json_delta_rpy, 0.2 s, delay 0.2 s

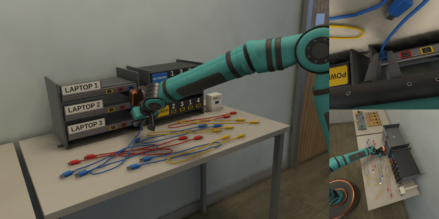R 778 458 60, 73 12 -67, -16 99 0, 16. Camera -329 789 471, 88 -37 -30, -40 -92 -5

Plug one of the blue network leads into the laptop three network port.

{"arm": {"position": {"x": 8.5, "y": 1.5, "z": 0.3}, "grip": 0.00}}
